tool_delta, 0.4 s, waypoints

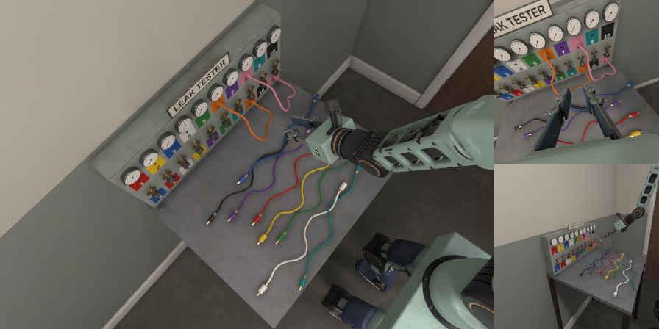R 50 725 388, -53 62 58, 74 1 67, 29. Base. Camera 938, -9 93 36, 100 10 0

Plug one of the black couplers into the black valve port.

R470511538460515526500 B500500500
